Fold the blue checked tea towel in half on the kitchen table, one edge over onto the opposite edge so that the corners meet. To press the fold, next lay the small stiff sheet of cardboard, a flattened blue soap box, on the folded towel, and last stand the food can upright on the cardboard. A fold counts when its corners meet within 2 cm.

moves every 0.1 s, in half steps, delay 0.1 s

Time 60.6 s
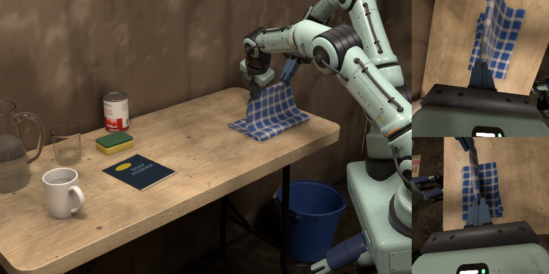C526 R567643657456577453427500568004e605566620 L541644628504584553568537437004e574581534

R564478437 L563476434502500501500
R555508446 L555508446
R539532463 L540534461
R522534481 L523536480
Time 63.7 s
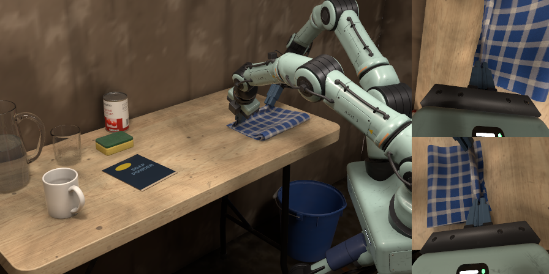C526 R556669668457577453427500568004e598584635 L531669639499581559565545439004e568601543

R497500503500500500520 L497498501502500501520
R493498506e506504505 L493496506503500503500
R489498510 L490496508506500505500
R488498512 L488496512507500508500
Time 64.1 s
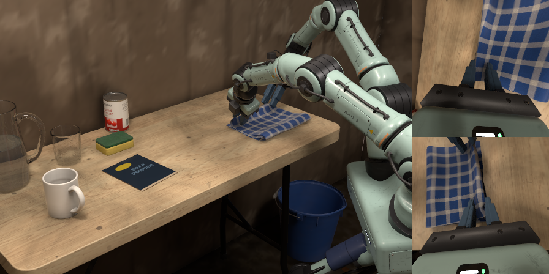C526 R555669669457577453427500568024e599584636 L530669640497580560564547440024e568601543

R491500511 L489498510
R493500506 L493498506505500504500
L497500503
hold
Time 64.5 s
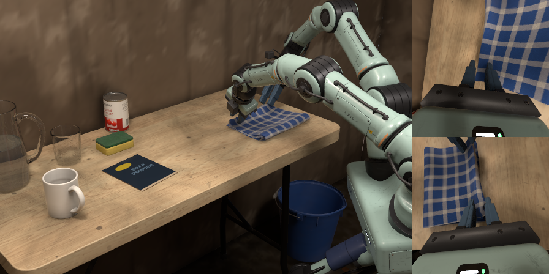C526 R553669670457577453427500568024e598586636 L528669641495578562563551441024e568602543

hold
R498492504 L495492502501500503500
R496484509 L490484502505500504500
R490486517 L478480505507500508500
R487498525 L472488505509500509500
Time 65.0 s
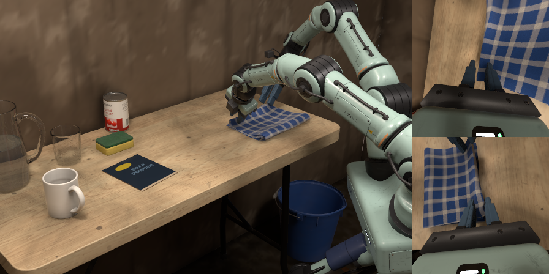C526 R553668671457577453427500568024e598586636 L528668641494578563562552442024e568601542

R488514521 L474504504507500508500
R492526512 L486518502
R498526504 L495524502
R500524500 L498524499
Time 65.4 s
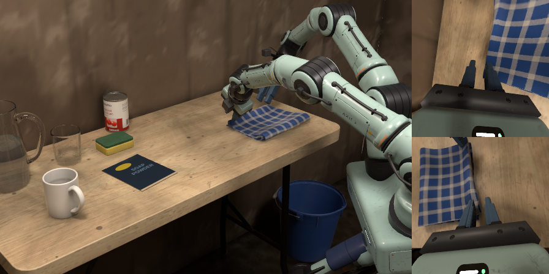C526 R551669674457577453427500568024e597589638 L524667642491574566560557444024e566602542

L500516500
hold
R500502500
R500502500
